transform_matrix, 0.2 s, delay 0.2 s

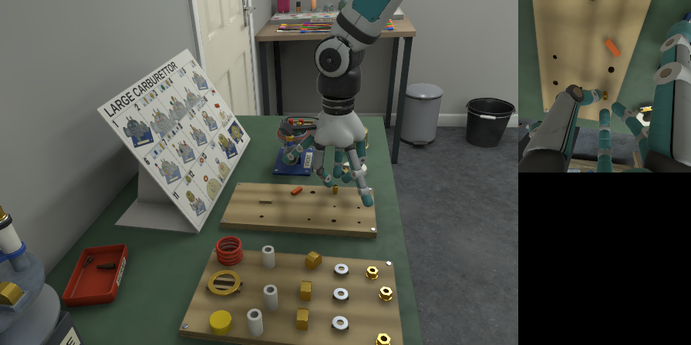R 510 -55 56, 0 0 -100, -41 -91 0, 23, tips 0 -20 147, 112 -36 130, 11 16 146, -11 16 147, -110 -36 132. Base. Camera 298 615 492, 44 -74 -51, -88 -47 -7
matrix: 0.913 -0.407 -0.003 0.510 -0.407 -0.913 -0.002 -0.055 -0.001 0.003 -1.000 0.056; gripper: 0.023; thumb: 0.000 -0.020 0.147; index: 0.112 -0.036 0.130; middle: 0.011 0.016 0.146; ring: -0.011 0.016 0.147; little: -0.110 -0.036 0.132
base: 0.000 0.000 0.000

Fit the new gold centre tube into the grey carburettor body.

matrix: 0.912 -0.410 -0.002 0.510 -0.410 -0.912 -0.002 -0.055 -0.001 0.002 -1.000 0.042; index: 0.114 -0.037 0.128; middle: 0.012 0.016 0.147; ring: -0.012 0.016 0.147; little: -0.114 -0.037 0.128
